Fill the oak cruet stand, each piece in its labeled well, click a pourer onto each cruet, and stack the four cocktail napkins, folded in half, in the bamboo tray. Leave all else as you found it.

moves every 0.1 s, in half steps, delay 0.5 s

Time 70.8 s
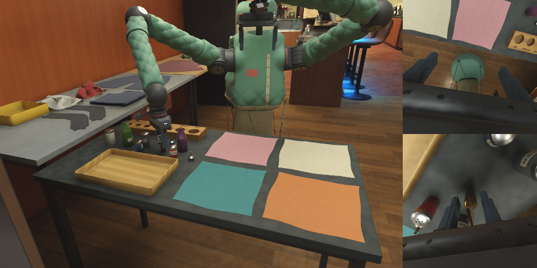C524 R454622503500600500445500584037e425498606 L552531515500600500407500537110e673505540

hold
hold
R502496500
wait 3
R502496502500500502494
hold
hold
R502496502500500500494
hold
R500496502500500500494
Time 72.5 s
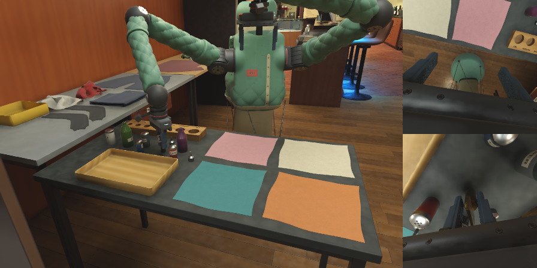C524 R454623502499600500445500583025e425498606 L552531515500600500407500537110e673505540

hold
R502484502
R502472502
R502458502
R501444504
R501432504
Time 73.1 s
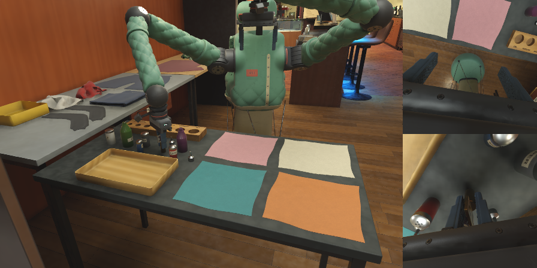C524 R454623502499600500446499584020e425498605 L552531515500600500407500537110e673505540

R499428506
R492434513500502500500
R484448524500506500500
R474464536500514500500
R466476547500522500500
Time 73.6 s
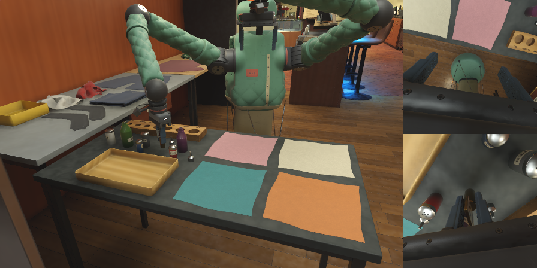C524 R454615502500600500446500584020e425495609 L552531515500600500407500537110e673505540

R459488554500526500500
R456494560500526500500
R454496561500524500500
R456496562500526500500
R456496560500526500500e485502542
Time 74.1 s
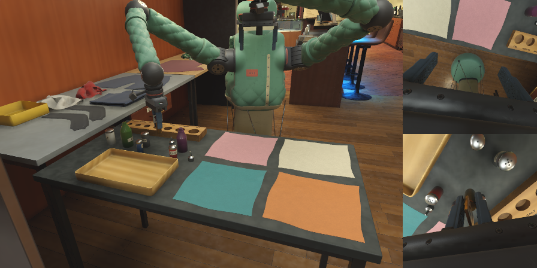C524 R451601507500600500450500587020e422491619 L552531515500600500407500537110e673505540

R454498561502526502500
R453498563502526502500
R456496562500524500500
R454496561500526500500
R453498563500526500500
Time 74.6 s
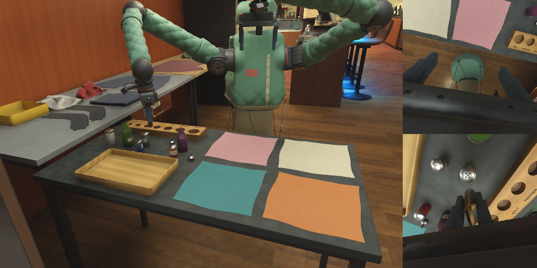C524 R439601522500600499472501596020e415491636 L552531515500600500407500537110e673506540

R453496563502526500500
R454496561502524500500e498496540
R454496561500526502500
R454496561500526502500
R454496561500526500500
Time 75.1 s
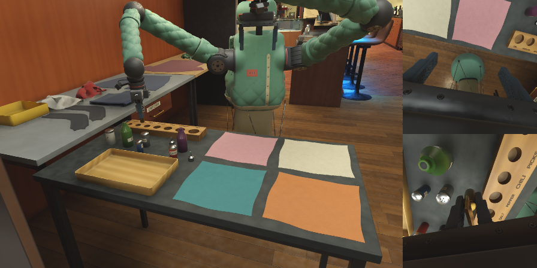C524 R427601538500600499494501600020e411491653 L552531515500600500407500537110e673506540

R456498562502524500500
R459506556502524500500
R466514547500520500500
R481528529500512500500e495508495
R494536513
